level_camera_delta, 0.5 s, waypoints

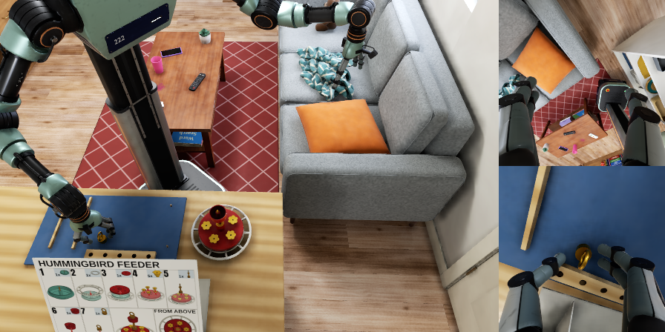R -528 1071 512, 0 100 0, 89 0 45, 48, tips 0 -33 146, 12 32 147, -12 32 147. L 329 835 1022, 0 100 0, -67 0 -74, 126, tips 0 75 145, 12 -74 147, -12 -74 147. Base. Camera 1111, -2 80 60, 100 3 0

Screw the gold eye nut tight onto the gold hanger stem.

R500513499500500500493t500503500i500497499m500497499 L500500500500500500500 B500500500
